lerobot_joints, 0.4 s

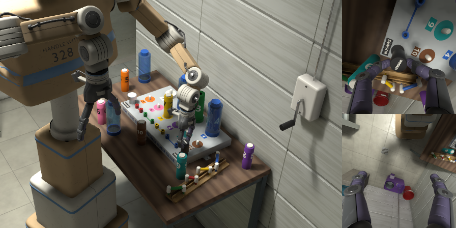R joints 125 22 -103 103 -83 31 79, 367 -181 546, 0 0 -100, 0 100 0, 126, tips 0 -74 146, 0 74 147. L joints 24 36 -46 72 -63 -43 10, 314 337 101, 0 1 -100, -11 99 0, 27, tips 0 21 145, 0 -22 145. Torso joints 739. Base. Camera 1145 -931 1410, -46 64 -61, 79 61 4
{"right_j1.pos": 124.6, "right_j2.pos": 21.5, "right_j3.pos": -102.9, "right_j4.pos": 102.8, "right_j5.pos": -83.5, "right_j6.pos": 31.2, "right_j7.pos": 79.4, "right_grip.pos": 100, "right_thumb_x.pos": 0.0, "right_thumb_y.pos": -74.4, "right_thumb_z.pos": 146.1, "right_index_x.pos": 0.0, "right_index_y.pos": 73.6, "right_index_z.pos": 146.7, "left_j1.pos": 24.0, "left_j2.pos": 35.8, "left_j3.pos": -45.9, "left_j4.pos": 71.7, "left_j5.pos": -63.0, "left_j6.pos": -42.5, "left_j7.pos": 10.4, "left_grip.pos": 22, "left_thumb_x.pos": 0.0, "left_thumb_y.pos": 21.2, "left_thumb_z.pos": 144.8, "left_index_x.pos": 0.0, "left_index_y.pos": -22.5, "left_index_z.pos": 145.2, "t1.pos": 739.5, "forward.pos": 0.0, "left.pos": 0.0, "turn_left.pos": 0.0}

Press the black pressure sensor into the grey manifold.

{"right_j1.pos": 124.6, "right_j2.pos": 21.5, "right_j3.pos": -102.9, "right_j4.pos": 102.8, "right_j5.pos": -83.5, "right_j6.pos": 31.2, "right_j7.pos": 79.4, "right_grip.pos": 100, "right_thumb_x.pos": 0.0, "right_thumb_y.pos": -74.4, "right_thumb_z.pos": 146.1, "right_index_x.pos": 0.0, "right_index_y.pos": 73.6, "right_index_z.pos": 146.8, "left_j1.pos": 23.1, "left_j2.pos": 36.5, "left_j3.pos": -45.6, "left_j4.pos": 73.5, "left_j5.pos": -63.0, "left_j6.pos": -42.5, "left_j7.pos": 11.0, "left_grip.pos": 10, "left_thumb_x.pos": 0.0, "left_thumb_y.pos": -3.8, "left_thumb_z.pos": 133.9, "left_index_x.pos": 0.0, "left_index_y.pos": 14.5, "left_index_z.pos": 127.2, "t1.pos": 739.4, "forward.pos": 0.0, "left.pos": 0.0, "turn_left.pos": 0.0}
